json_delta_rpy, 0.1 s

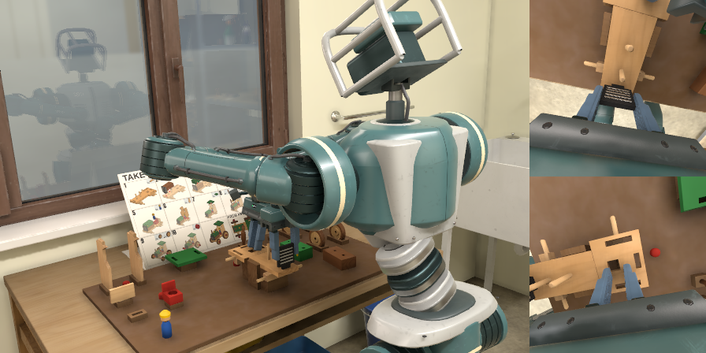R 427 102 98, 0 26 -97, 100 0 0, 21. L 274 113 127, 0 0 -100, 0 -100 0, 49. Base. Camera -710 852 640, 79 -55 -25, -58 -81 -4

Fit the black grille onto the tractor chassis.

{"left": {"position": {"x": -0.1, "y": 0.0, "z": -2.1}, "grip": 0.35}}
